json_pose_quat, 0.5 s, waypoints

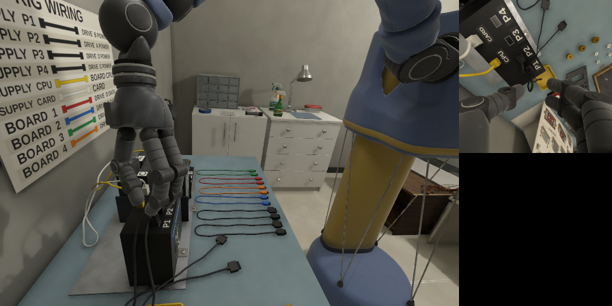R 495 -1005 1014, 25 8 -96, 53 83 21, 33, tips 0 -28 176, 15 27 179, -15 27 178. Base. Camera 787 -902 1231, -91 9 -41, 7 100 7
{"arm": {"position": [0.495, -1.005, 1.014], "rotation": [0.109, 0.286, 0.949, 0.076], "gripper": 0.033, "thumb": [0.000, -0.028, 0.176], "index": [0.015, 0.027, 0.179], "middle": [-0.015, 0.027, 0.178]}, "base": [0.000, 0.000, 0.000]}

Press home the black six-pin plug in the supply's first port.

{"arm": {"position": [0.497, -1.008, 1.010], "index": [0.015, 0.026, 0.178]}, "base": [0.000, 0.000, 0.001]}
